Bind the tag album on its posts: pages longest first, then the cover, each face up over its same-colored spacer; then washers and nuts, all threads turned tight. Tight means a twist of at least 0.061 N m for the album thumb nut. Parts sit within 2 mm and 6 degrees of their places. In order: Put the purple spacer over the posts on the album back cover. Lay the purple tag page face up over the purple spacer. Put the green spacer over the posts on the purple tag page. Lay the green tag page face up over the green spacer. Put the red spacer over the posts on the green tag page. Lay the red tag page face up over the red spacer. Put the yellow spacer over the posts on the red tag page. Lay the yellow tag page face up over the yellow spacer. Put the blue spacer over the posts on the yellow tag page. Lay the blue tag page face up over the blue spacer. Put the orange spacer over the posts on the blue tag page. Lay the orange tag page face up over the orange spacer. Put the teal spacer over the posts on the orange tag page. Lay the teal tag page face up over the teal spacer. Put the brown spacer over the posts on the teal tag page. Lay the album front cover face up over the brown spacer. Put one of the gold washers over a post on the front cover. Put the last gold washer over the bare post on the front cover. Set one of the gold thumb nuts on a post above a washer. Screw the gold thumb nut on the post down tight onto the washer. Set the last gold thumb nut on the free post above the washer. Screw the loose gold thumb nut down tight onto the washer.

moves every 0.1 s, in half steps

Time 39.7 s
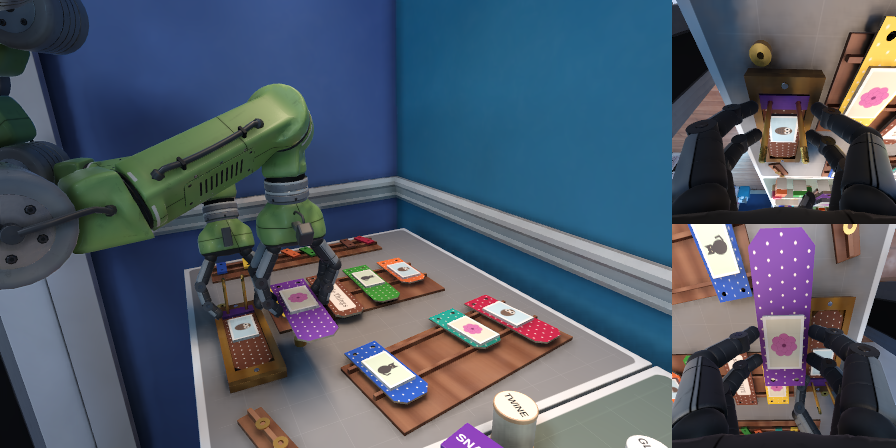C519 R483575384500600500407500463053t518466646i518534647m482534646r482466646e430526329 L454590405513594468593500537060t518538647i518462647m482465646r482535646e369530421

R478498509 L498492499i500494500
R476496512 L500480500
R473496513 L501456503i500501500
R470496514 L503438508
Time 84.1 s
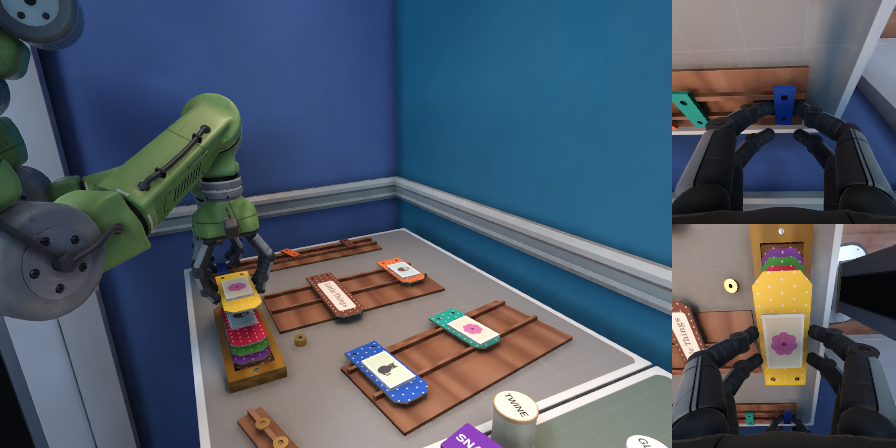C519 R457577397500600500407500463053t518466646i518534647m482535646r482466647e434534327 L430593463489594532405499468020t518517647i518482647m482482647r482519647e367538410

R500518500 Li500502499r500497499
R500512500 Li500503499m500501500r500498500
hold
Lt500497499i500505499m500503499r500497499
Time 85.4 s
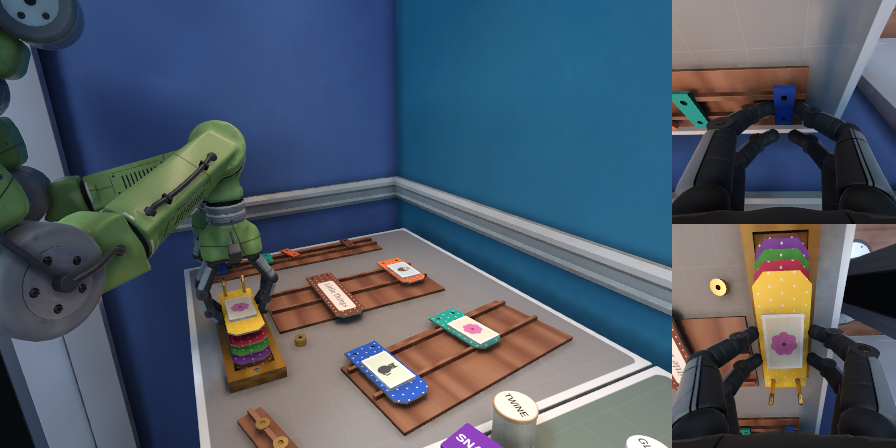C519 R457586397500600500407500463053t518466646i518534647m482535646r482466647e434537326 L430593463489594532405499468018t518516647i518483647m482487645r482513645e367538410

R500508500
Lt500497499
Lm500501500
Lm500501500r500499500
Ri500497500m500497500r500503500 Li500505498
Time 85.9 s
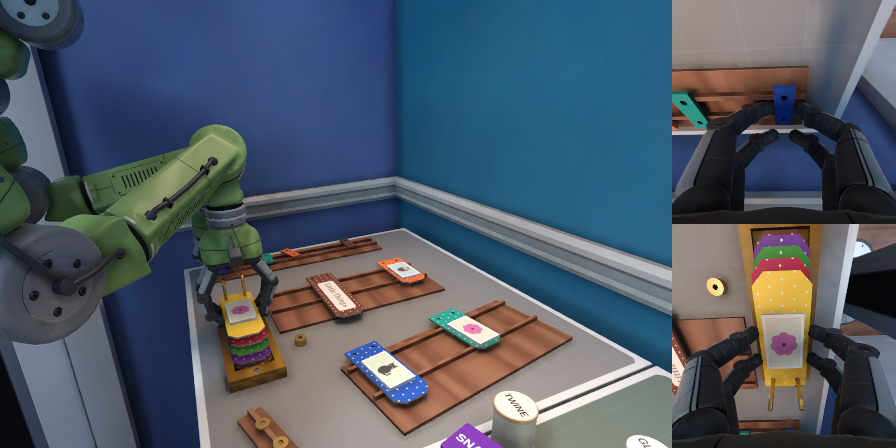C519 R457587397500600500407500463053t518466646i518534647m482535646r482466647e434538326 L429593463489594532405499468018t518517646i518483647m482487645r482514646e367538410

Rt500501500i500499500m500499500r500501500 L500494500t500496499m500501499
Rt500499500i500501500m500501500r500499500 L500486500i500506498r500499499
Rt500498500i500501500m500501500r500498500 L501474498m500501500
Rt500498500i500502500m500502500r500498500 L500464496
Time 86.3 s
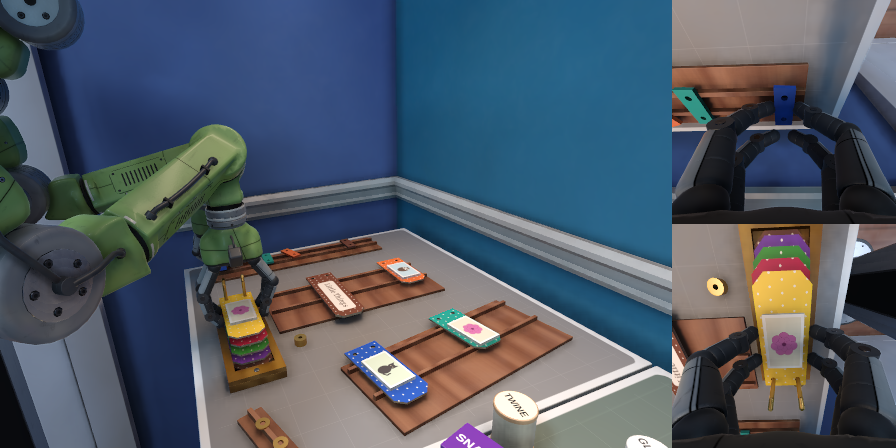C519 R457587397500600500407500463055t518465646i518535647m482536646r482465647e434538326 L430590463489594532405500468018t518516647i518483646m482488645r482513645e368538410

Rt500497500i500503500m500503500r500497500 L506454483500502500500
Rt500496500i500505500m500504500r500495500 L512450473500508500500
Ri500504500 L515460467500524500500
R499498497 L518476466500542500500
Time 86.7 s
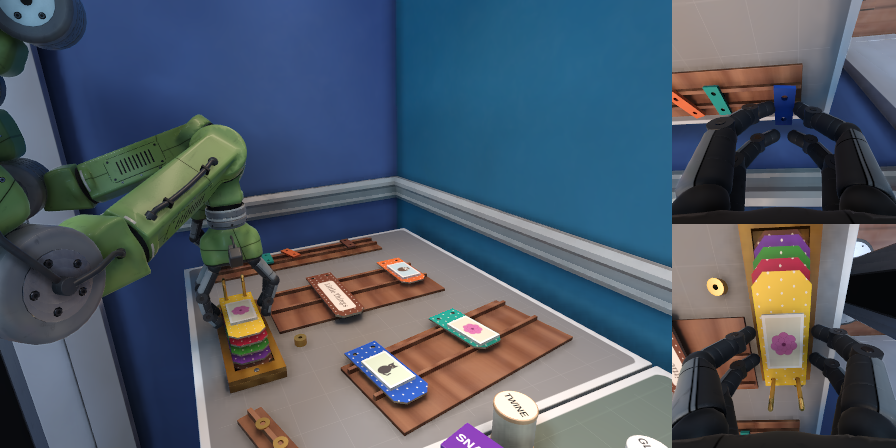C519 R457588397500600500407500463063t518461646i518539647m482539646r482461647e434538326 L432581459491594533403500475018t518516647i518483646m482488645r482512645e366535412

R498490499 L522486457500552500500
R501480498 L528486444500554500500e474500523
R507464494e499478502 L531484437500554500500i500505499r500500501e481508531
R519454487 L531486437500552500500e489512534
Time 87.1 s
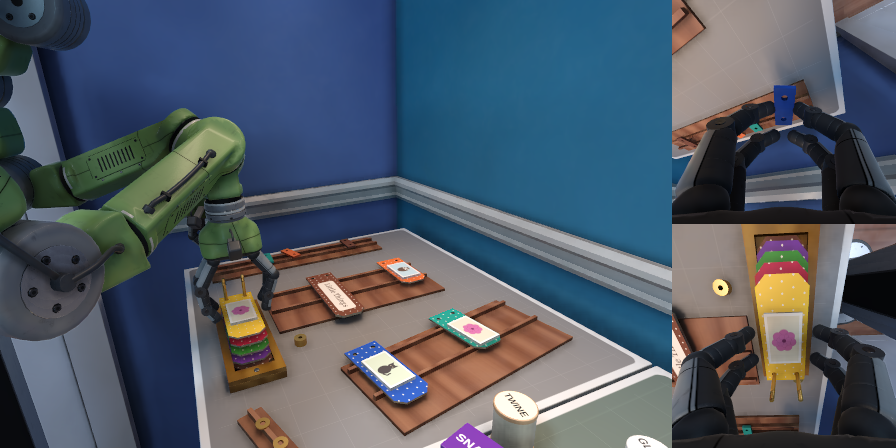C519 R458584397500600500407500463064t518460646i518540647m482540646r482460647e434536326 L437578448504594535401500513018t518516647i518483646m482488645r482513645e360535417

R549466474500496500500 L532486435498552499500e494504532
R576490458500492500500e494492499 L530486435497552501500t500497499i500504498m500499500r500501500e498498532
R594506448500490500500e487494505 L530484435497554501500t500498499m500498500e501498518
R597512446498490499500 L530486435498554499500i500503499m500498501r500502501
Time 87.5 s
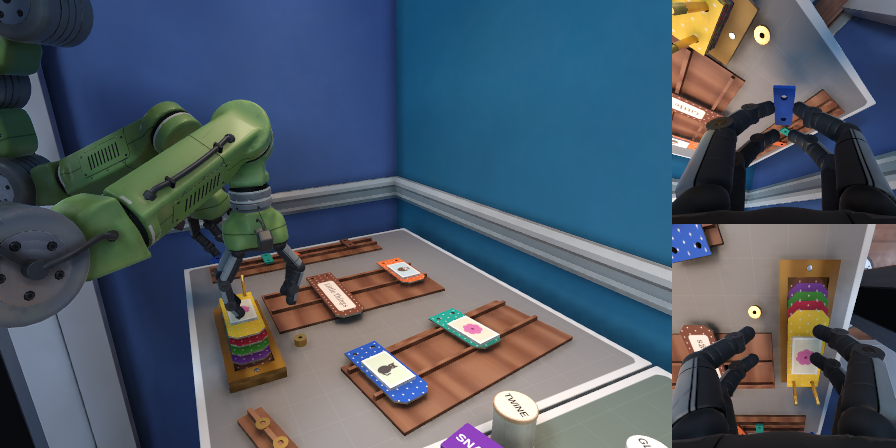C519 R471580390499600500409500459064t518460646i518540647m482540646r482460647e431533326 L444575435516594530413499549018t518516647i518483646m482488645r482513645e360535424

R600514445499492497500 L532486435500554500500r500501500
R597516446499492497500 L530486435500552500500t500496499i500505499m500501500r500499500
R599516446499492497500 L530484435498552499500i500506498m500502499r500498499
R599516446499492497500 L529486436498550499500
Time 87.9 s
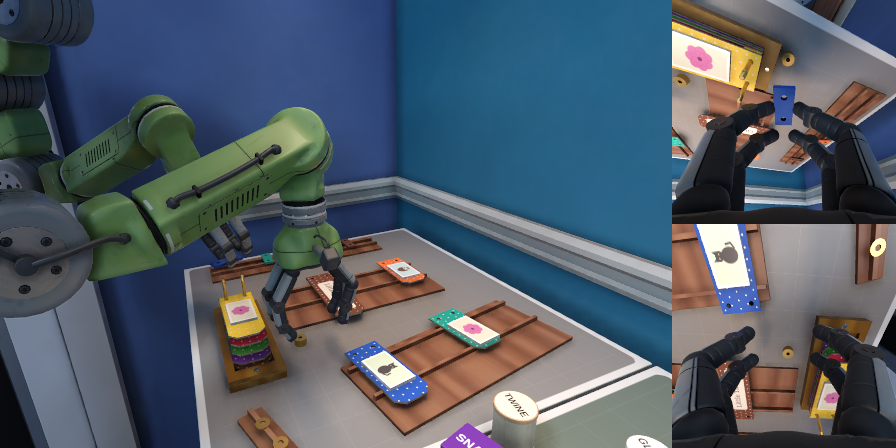C519 R491583379500600500411500454064t518460646i518540647m482540646r482460647e433532331 L451572421526594522437499578018t518516646i518482647m482487646r482513645e364536428

R594514448501492498500 L523488445497546501500
R586514451499492497500 L517492457499538502500t500497499i500505499
R573512461498492499500 L511498470500526500500i500504499m500499500r500501500
R556510469 L507506479498514499500
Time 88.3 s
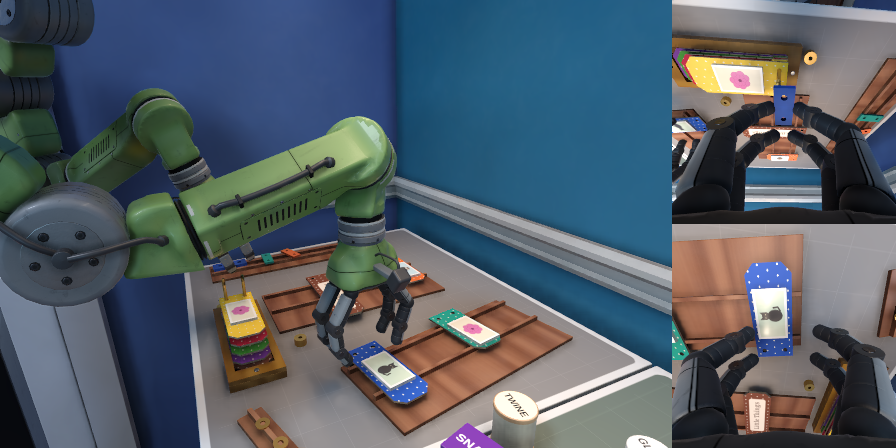C519 R509586369499600500414499449064t518460646i518540647m482540646r482460647e441533336 L455570412531594514460499592018t518516647i518483647m482488645r482512645e368536429

R532512482 L503512488498506499500
R514514493 L500512496
R503510497 Li500505498m500501500r500499500
Lt500496499i500506498
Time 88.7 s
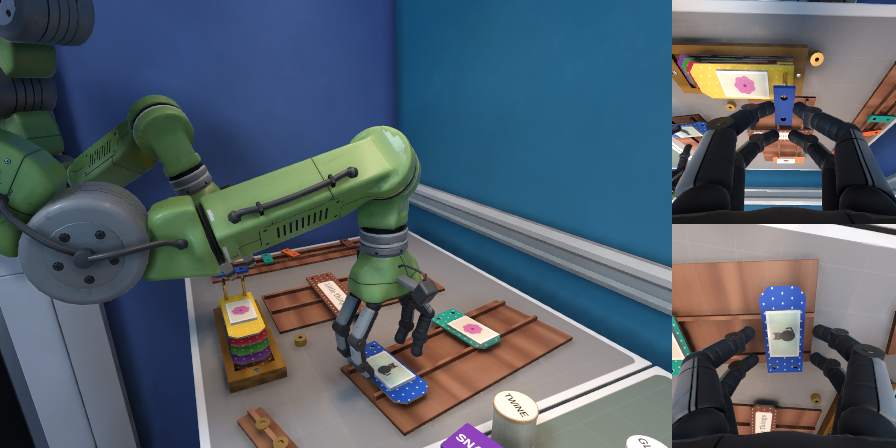C519 R514588366499600500414499448064t518460646i518540647m482540646r482460647e444533337 L456572410531594513463500593018t518516647i518483647m482487645r482513645e368537429

R498500499501500498500
hold
Lt500497499i500505499
Ri500499500m500499500r500501500 L498500499t500498499i500503499m500498500r500502500
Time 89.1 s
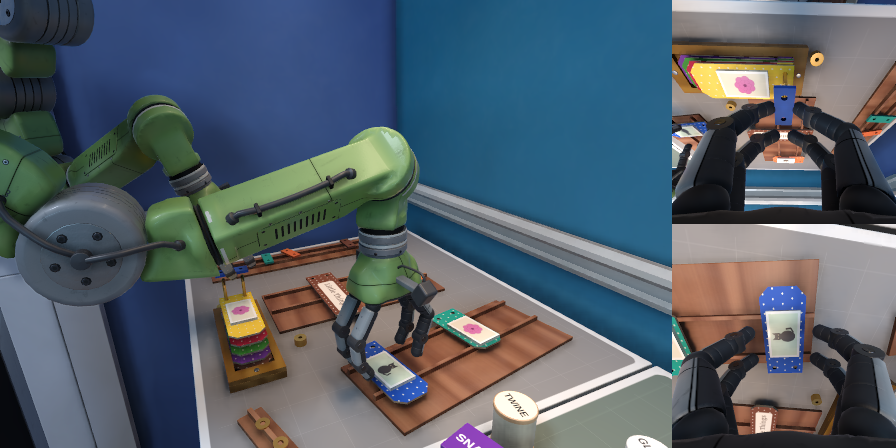C519 R514589366500600500414500448064t518460646i518540647m482540646r482460647e443533336 L456572410531594513463500593018t518516647i518483646m482488645r482512645e368537429

R497506501t500504500i500494500m500494500r500506500 L498508499m500498501r500502501
R497514501500498500500t500501500i500499500m500499500r500501500 L498516499i500503499m500498501r500503501
R497520501 L499520502t500497499i500504499m500500501r500500501
R498520499 L497520501t500496498i500505498m500502499r500498499
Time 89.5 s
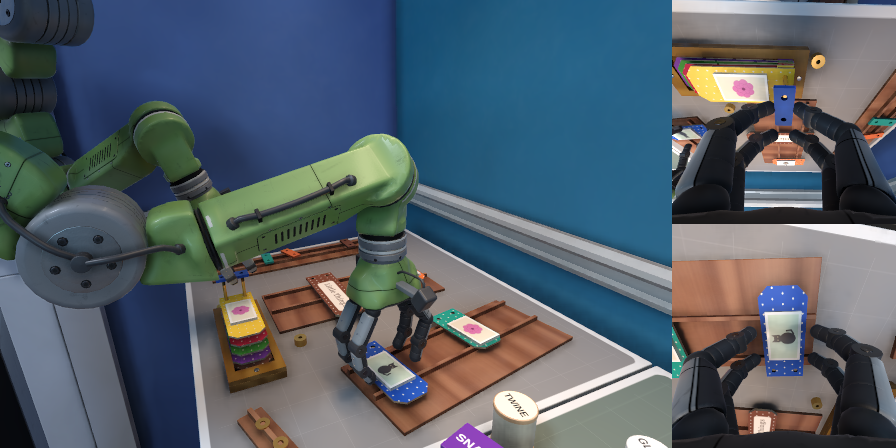C519 R514591367500600500415500448060t518462646i518538647m482537646r482462647e443534336 L456575410531594513463500593018t518517647i518482647m482486646r482515646e367538429

R498520499i500501500r500499500 L498518499500498500500t500496499
R500514500 L498512499r500499499
R500508500
Li500506499
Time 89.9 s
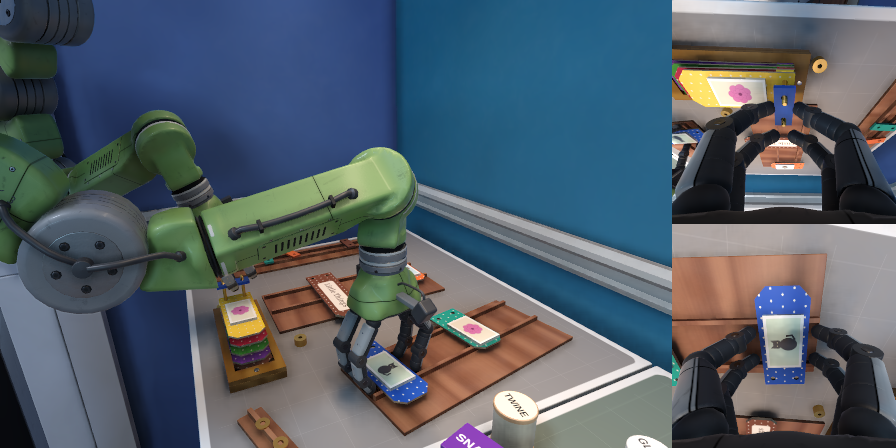C519 R514594367500600500415500448061t518462646i518539647m482538646r482461647e443535336 L456578410531594513462500592018t518516647i518483646m482488645r482513645e367538430

L498500499i500505499
hold
Rt500503500i500497500m500497500r500503500 Lt500497499i500504499m500499501
Rt500505500i500495500m500495500r500505500 L500498500t500498499r500501501
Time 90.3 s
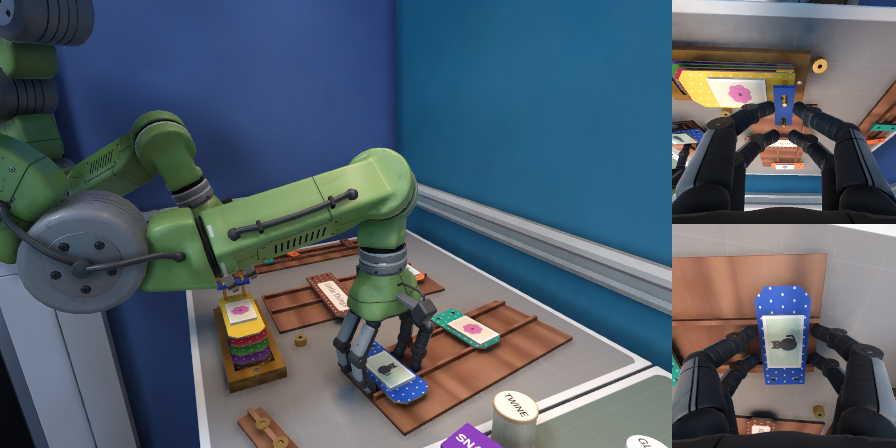C519 R514594367500600500415500448061t518462646i518538647m482538646r482462647e443535336 L456578410531594513462500592018t518516647i518482647m482488645r482513645e367538430

Rt500501500i500499500m500499500r500501500 Li500503499m500498501r500502501
Rt500503500i500495500m500496500r500505500
Rm500496500 L499500502
L497500501
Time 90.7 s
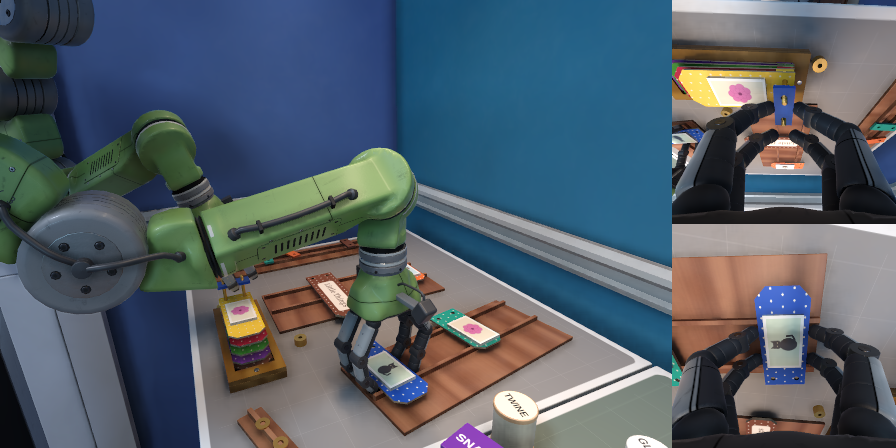C519 R514594367500600500415500448054t518465646i518535647m482535646r482465647e443535336 L456578411531594513462500592018t518516647i518482647m482486646r482514646e367538429

Rr500504499 Li500504499m500501500r500499500
Ri500497499 L497500497t500497499i500505498
L499502497
Rm500496499
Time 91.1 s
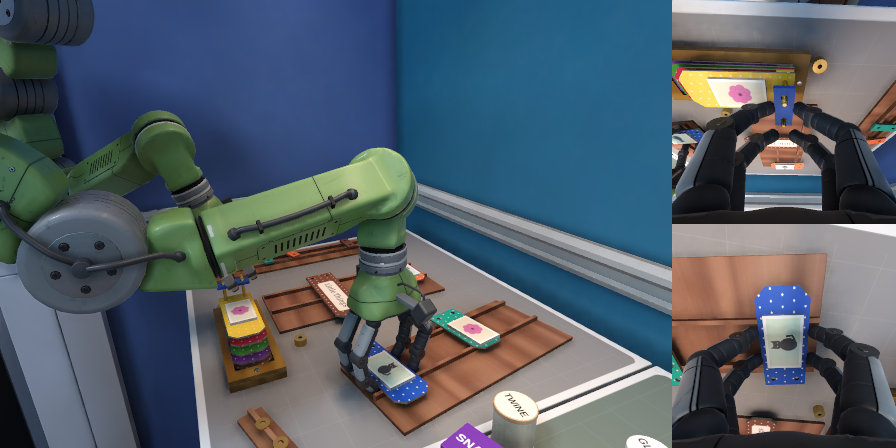C519 R514594367500600500415500448053t518465646i518534646m482534647r482466646e443535336 L456578410531594513462500592018t518516647i518483646m482487646r482514646e367538430

Li500504499
Li500503499r500501500
Lm500499500
Lt500498499
hold
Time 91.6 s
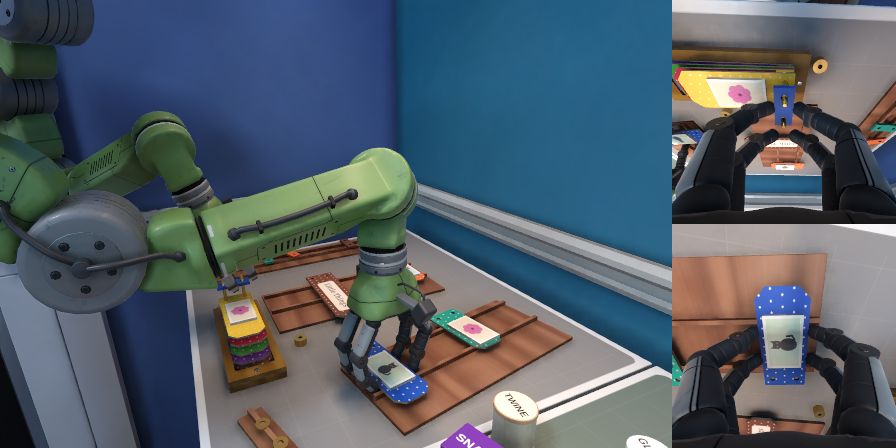C519 R514594367500600500415500448053t518465646i518534646m482534646r482465646e443535336 L456578410531594513462500592018t518516646i518482646m482486646r482514646e367538430

L500502500t500497499i500505499m500501500r500499500
L500508500
L498516499
L498518499
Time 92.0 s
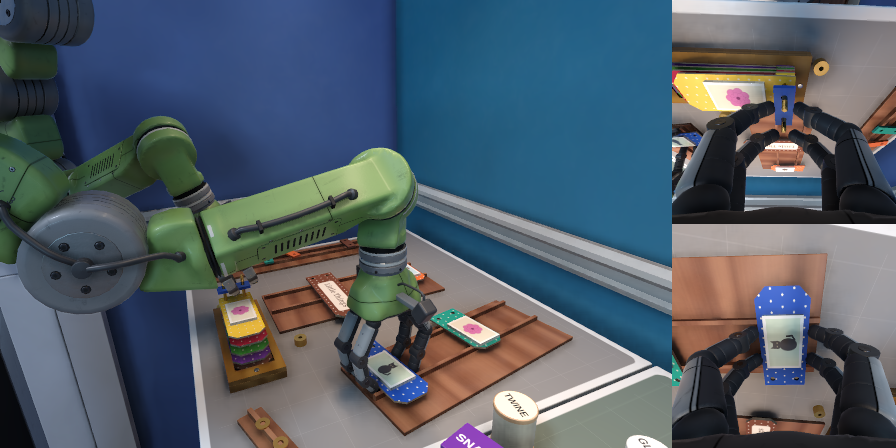C519 R514594367500600500415500448053t518465646i518534646m482534646r482465646e443535336 L456581410531594513462500592018t518517646i518483647m482487646r482513646e366539430

L498516499
L498510499
Li500503499m500499500r500501500
L498500499t500498500
